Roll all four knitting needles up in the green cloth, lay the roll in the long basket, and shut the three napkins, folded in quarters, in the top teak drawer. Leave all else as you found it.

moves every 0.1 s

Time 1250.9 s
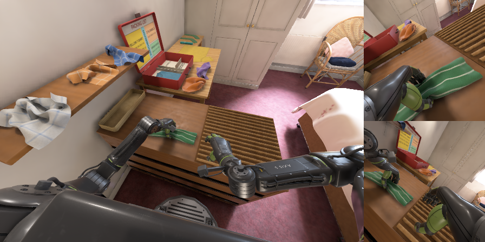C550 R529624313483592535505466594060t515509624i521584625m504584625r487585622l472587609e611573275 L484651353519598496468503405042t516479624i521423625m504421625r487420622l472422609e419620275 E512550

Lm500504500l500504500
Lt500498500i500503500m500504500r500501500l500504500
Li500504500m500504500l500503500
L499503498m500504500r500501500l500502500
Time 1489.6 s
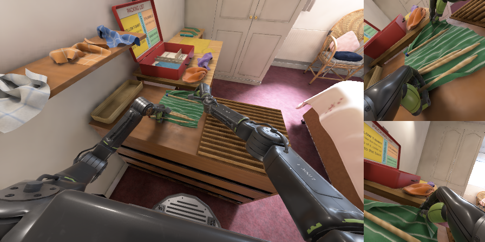C550 R521620414472571565525440576000t514542625i521551626m504549626r488547622l473549609e561582297 L469636369505600498477500403002t517466607i519441608m507457574r490460566l479461560e414611290 E512550

hold
Lt500496499
Lt500496499
Li499500500
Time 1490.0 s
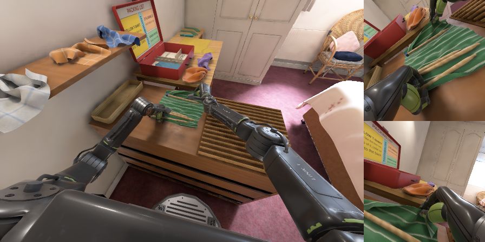C549 R521620414472571565525440576000t514542625i521551626m504549626r488547622l473549609e561582297 L469636369505600498477500403001t517464607i518440608m507457574r490460566l479461560e414611290 E512550

Lt500501499i500501500
Lt501499498i501504499m500500499r500499499l500500499
Lt501496497i501506497m500500497r500500497l501500497
hold
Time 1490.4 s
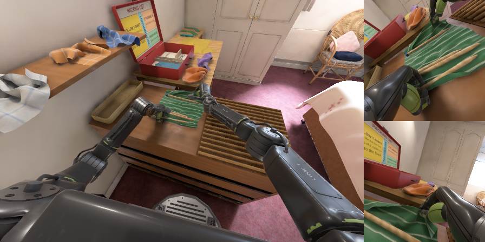C550 R521620414472571565525440576000t514542625i521551626m504549626r488547622l473549609e561582297 L469636369505600498477499403001t517465606i518441607m507457572r490460564l479461558e414611290 E512550

Li501505498m500500497r500500497l501500497
Lm500500497r500500497
Lm500500497r500500497l500500498
Lm500500497r500500497l500500498
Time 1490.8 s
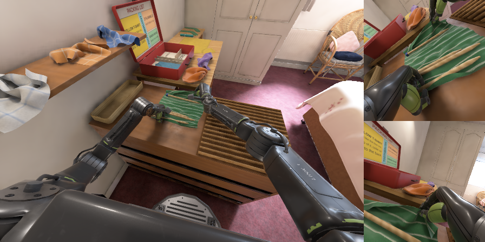C550 R521620414472571565525440576000t514542625i521551626m504549626r488547622l473549609e561582297 L469636369505600498477499403001t517464606i519441607m507457568r491460560l479460555e414611290 E512550

Lt501495498m500500497l500500498
Lm500500497r499499498l500499498
Lm500500497l500499498
Lm500499498r500499498l500499498
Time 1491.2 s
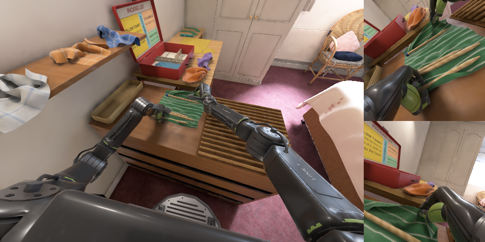C550 R521620414472571565525440576000t514542625i521551626m504549626r488547622l473549609e561582297 L469636369505600498477499403000t518464606i519442607m507456564r490459558l478459552e414611290 E512550

L501498499m500499498r500499499
L501496499r500499499l500499499
L501494500m500499499r500498499
L500492500
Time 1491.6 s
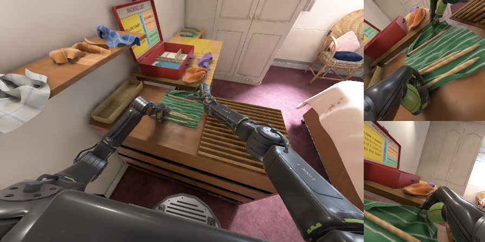C550 R521620414472571565525440576000t514542625i521551626m504549626r488547622l473549609e561582297 L469635369505600498477500403001t518464606i519442607m507455563r490458556l478458551e414610291 E512550

L500490499
L501490499
L501490499
L501490499
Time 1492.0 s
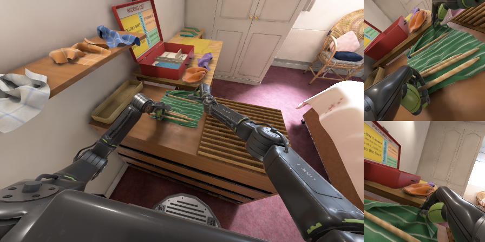C550 R521620414472571565525440576000t514542625i521551626m504549626r488547622l473549609e561582297 L469631369505600498477500403001t518464606i519442607m507455562r490457556l478458551e414610292 E512550

L500491500
L500493500
L501495499
L501497499
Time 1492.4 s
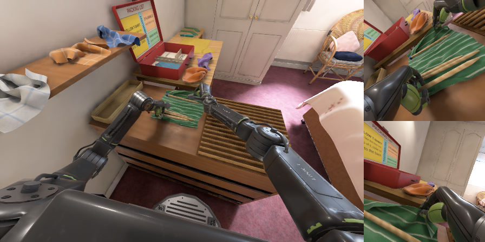C550 R521620413472571565525440576000t514542625i521551626m504549626r488547622l473549609e561582297 L469629369505600498477500403001t518464606i519442607m507455562r490457556l478458551e414609293 E512550

hold
hold
L502494502501501498500
L503489505501501497500
L503487507502501496500
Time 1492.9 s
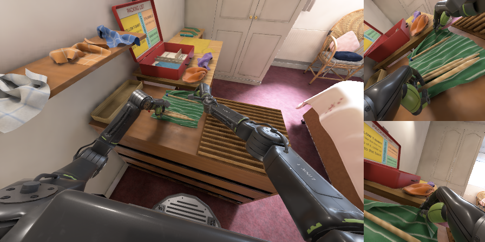C550 R521620413472571565525440576000t514542625i521551626m504549626r488547622l473549609e561582297 L470627370507600499477501403001t518464606i519442607m507455562r490457556l478458551e414608294 E512550

L504486509502501495500
L505488510503501495500
L506491512503501496500
L508495515503502496500
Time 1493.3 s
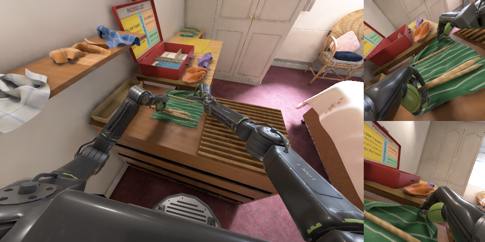C550 R521620413472571565525440576000t514542625i521551626m504549626r488547622l473549609e561582297 L472623375514599502475506403001t518464606i519442607m507455562r490457556l478458551e415607296 E512550

L509497519504503497500
L511499524505503497500
L513499527505503497500
L513500528505503497500
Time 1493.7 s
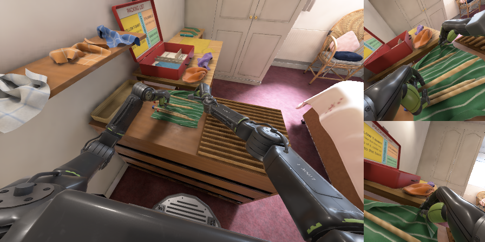C550 R521620413472571565525440576000t514542625i521551626m504549626r488547622l473549609e561582297 L477623386519598507471513405001t518464606i519442607m507455562r490457556l478458551e421606301 E512550

L513500529505503498500
L513501527505503498500
L512501523505503498500
L510502520504502498500
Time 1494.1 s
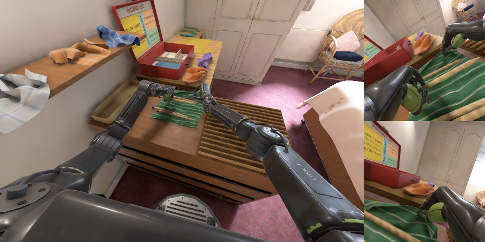C550 R521620413472571565525440576000t514542625i521551626m504549626r488547622l473549609e561582297 L482624398523597512467520408001t518464606i519442607m507455562r490457556l478458551e427602306 E512550

L508503518504501499500
L508505516504501499500
L508506515504501499500
L507507514504501499500
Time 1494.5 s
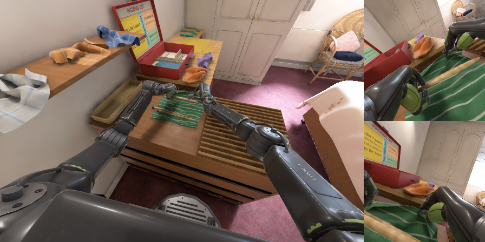C550 R521620413472571565525440576000t514542625i521551626m504549626r488547622l473549609e561582297 L486626406525595517466525409001t518464606i519442607m507455562r490457556l478458551e432600309 E512550

L506508512503501499500
L505508509503501499500
L504507506
L502506504502500500500
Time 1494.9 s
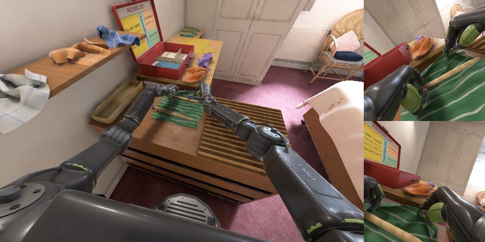C550 R521620413472571565525440576000t514542625i521551626m504549626r488547622l473549610e561582297 L488630411527594520464528411001t518464606i519442607m507455562r490457556l478458551e436599311 E512550

L501505503
L502505502501499500500
L502504501502499501500
L501504500
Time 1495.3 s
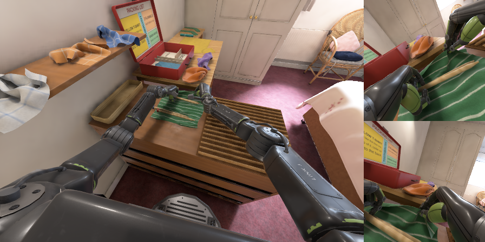C550 R521620413472571565525440576000t514542625i521551626m504549626r488547622l473549609e561582297 L488633412526594522465530411001t518464606i519442607m507455562r490457556l478458551e438599311 E512550

L500503500
L501501500
hold
hold
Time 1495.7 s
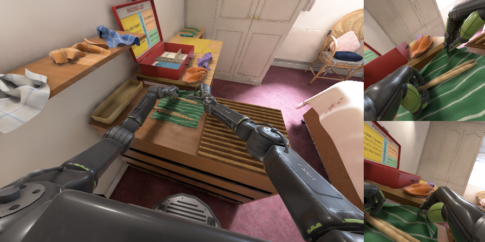C550 R521620413472571565525440576000t514542625i521551626m504549626r488547622l473549609e561582297 L488634413526594523465531412001t518464606i519442607m507455562r490457556l478458551e438599311 E512550

hold
hold
hold
hold
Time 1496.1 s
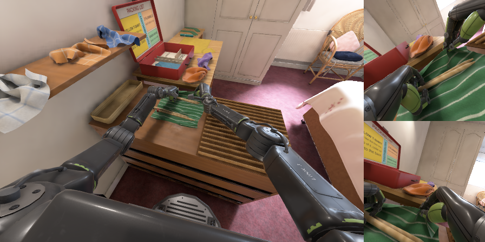C550 R521620413472571565525440576000t514542625i521551626m504549626r488547622l473549609e561582297 L488634413526594522465531411001t518464606i519442607m507455562r490457556l478458551e438599311 E512550

hold
hold
hold
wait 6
L500500498
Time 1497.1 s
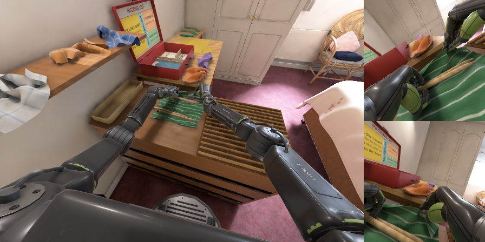C550 R521620413472571565525440576000t514542625i521551626m504549626r488547622l473549609e561582297 L488634413526594522465531411001t518464606i519442607m507455562r490457556l478458551e438599311 E512550

Lt500498499i500502499
Lt500501500i500499500
L500500498t500503501i500497500
Lt500504500i500496500
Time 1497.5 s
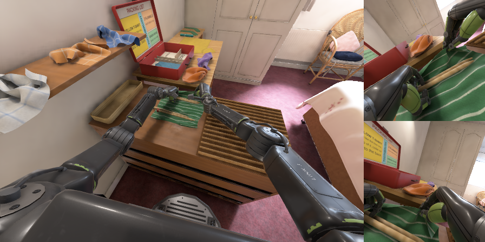C550 R521620413472571565525440576000t514542625i521551626m504549626r488547622l473549609e561582297 L488635412525594522465530411003t518466606i519440607m507455562r490457556l478458551e438599311 E512550

Lt500504501
Lt500503500m500501505r500500503l501502502
Li499499501m500502507r500501504l501503503
Lm500502507r500502507l500502505
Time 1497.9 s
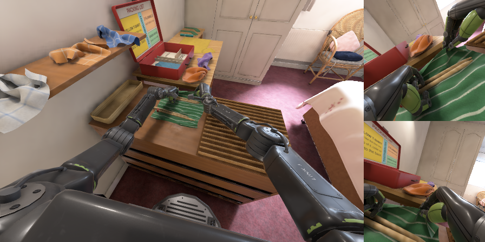C550 R521620413472571565525440576000t514542625i521551626m504549626r488547622l473549609e561582297 L488635412526594522465530411008t518469606i518437607m507456567r490458559l479460553e438599311 E512550

Li499499500m500500506r499501504
Lm500500504r499499503l501501503
Lm499500503r500500502l501500502
Lr500500502
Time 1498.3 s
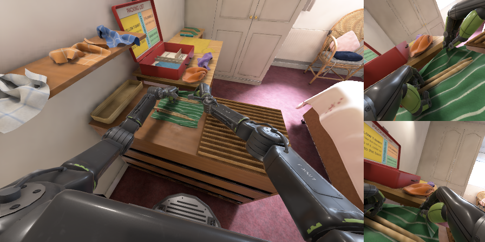C550 R521620413472571565525440576000t514542625i521551626m504549626r488547622l473549609e561582297 L488635412526594522465530411008t518469606i518436608m506457573r490459564l479461558e438599311 E512550

Ll500500501
L500495498r500501501l500500501
L500491498l500500501
L499488498499500501500r500501501
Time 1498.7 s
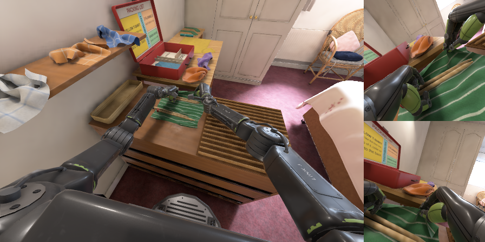C550 R521620413472571565525440576000t514542625i521551626m504549626r488547622l473549609e561582297 L488633412525594522465530411008t518470606i518436608m506457574r490460565l479461559e437599311 E512550

L499485498
L500485497498500500500
L499487496498500501500
L495490495498500502500
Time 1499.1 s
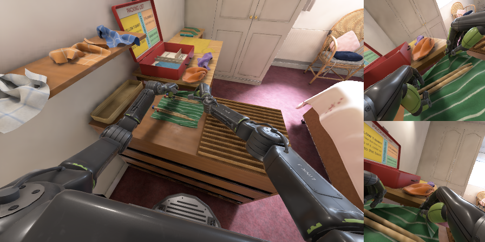C550 R521620413472571565525440576000t514542625i521551626m504549626r488547622l473549609e561582297 L487627411524595520465527411008t518470606i518436608m506457574r490460566l479461559e436598311 E512550

L490493492497499502500t500501500
L484494488496498503500
L478495483495498504500
L474495481495498504500
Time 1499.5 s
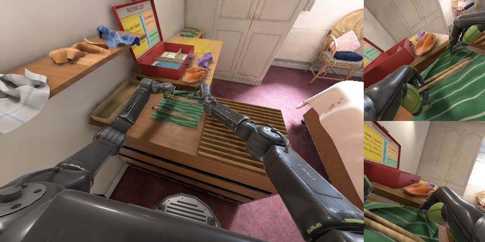C550 R521620413472571565525440576000t514542625i521551626m504549626r488547622l473549609e561582297 L479625405519597514466520408009t518471606i518436608m506457574r490460566l479461559e430599310 E512550

L471496479494497505500
L473497479494497505500
L475498480495498505500i500499500
L479499481496500504500
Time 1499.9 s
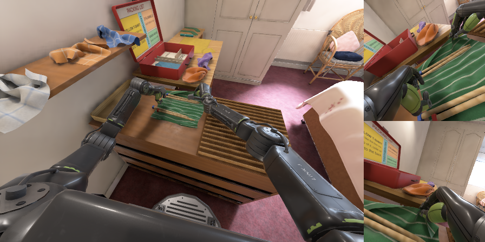C550 R521620413472571565525440576000t514542625i521551626m504549626r488547622l473549609e562582297 L467625397511599508468511406009t518471606i518435608m506457574r490460566l479461559e421600306 E512550

L481500483496500503500t500501500i500499500
L483504483496500503500
L484506483497500502500t499501500
L485508484497500502500
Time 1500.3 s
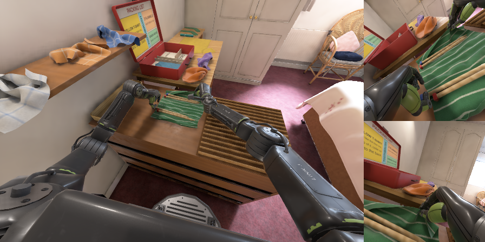C550 R521620413472571565525440576000t514542625i521551626m504549626r488547622l473549609e562582297 L459627389508600503468505405011t518472606i518435608m506457574r490460566l479461559e414601301 E512550

L486507485497500502500t500501500i500499500
L489506488498500502500t500501500e488499492
L491505490
L495502494499500501500
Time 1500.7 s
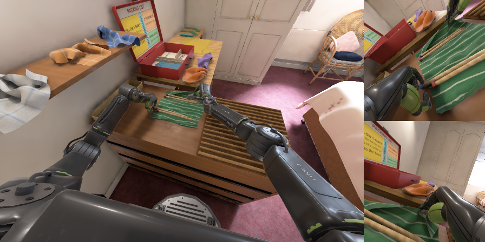C550 R521621413472571565525440576000t514542625i521551626m504549626r488547622l473549609e561582297 L454630385506600501468502405012t517472606i518434608m506457574r490460566l479461559e409602297 E512550

hold
hold
L502499501500501500500
L502500503500502500500
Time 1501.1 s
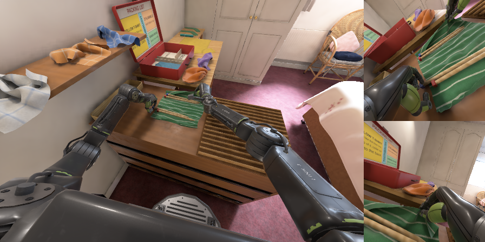C550 R521621413472571565525440576000t514542625i521551626m504549626r488547622l473549609e561582297 L454631385505600500467501406012t517472606i518434608m506457574r490460566l479461559e409602298 E512550

L503500504500502500500
L504500505500502500500t500499500i500501500
L503500506501502500500
L503500506501502500500
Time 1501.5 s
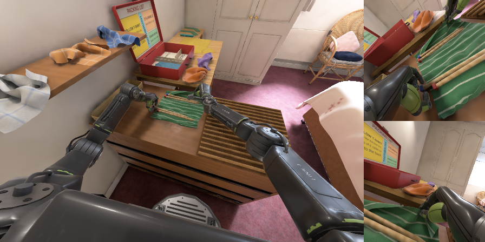C550 R521621413472571565525440576000t514542625i521551626m504549626r488547622l473549609e561582297 L455632388505600500464502407011t517472606i518434608m506457574r490460566l479461559e411601299 E512550

L502501504
L502500502500501500500
L502501500
L501503500
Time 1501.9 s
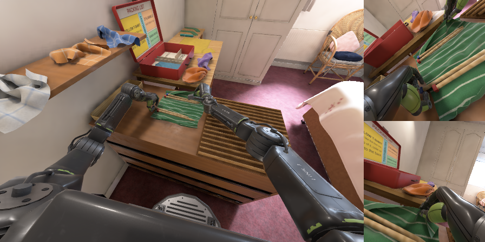C550 R521621413472571565525440576000t514542625i521551626m504549626r488547622l473549609e561582297 L456633389505600499463501407011t517472606i518434608m506457574r490460566l479461559e412601300 E512550

L501505499
L501505499
L500505499
L500505499
